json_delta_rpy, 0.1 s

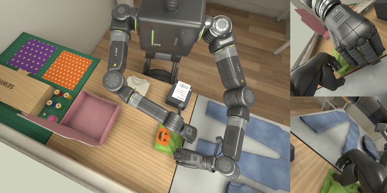R 492 190 32, 1 -1 -100, 12 99 -1, 22, tips 15 28 125, 21 65 126, 4 65 125, -13 66 122, -28 68 109. L 607 185 31, 4 -15 -99, 9 99 -14, 27, tips 15 -26 124, 21 -68 125, 4 -68 125, -12 -69 122, -27 -70 109. Base. Camera 613 -1 779, -36 -8 -93, -19 98 -1

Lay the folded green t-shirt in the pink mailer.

{"right": {"position": {"x": 0.7, "y": 3.8, "z": 0.8}, "rotation": {"roll": 2.0, "pitch": -0.3, "yaw": -0.1}, "grip": 0.29, "thumb": {"thumb_x": -0.1, "thumb_y": 3.2, "thumb_z": 0.2}, "index": {"index_x": 0.0, "index_y": -2.9, "index_z": 0.1}, "middle": {"middle_x": -0.1, "middle_y": -2.9, "middle_z": 0.0}, "ring": {"ring_x": 0.0, "ring_y": -3.1, "ring_z": 0.0}, "little": {"little_x": 0.0, "little_y": -3.1, "little_z": -0.5}}, "left": {"position": {"x": 0.3, "y": 4.4, "z": 0.8}, "rotation": {"roll": 1.4, "pitch": 0.0, "yaw": -0.1}, "grip": 0.35, "thumb": {"thumb_x": 0.0, "thumb_y": -3.1, "thumb_z": 0.0}, "index": {"index_x": 0.0, "index_y": 2.6, "index_z": 0.1}, "middle": {"middle_x": 0.0, "middle_y": 3.9, "middle_z": 0.0}, "ring": {"ring_x": 0.0, "ring_y": 2.6, "ring_z": 0.0}, "little": {"little_x": 0.0, "little_y": 3.5, "little_z": 0.1}}}
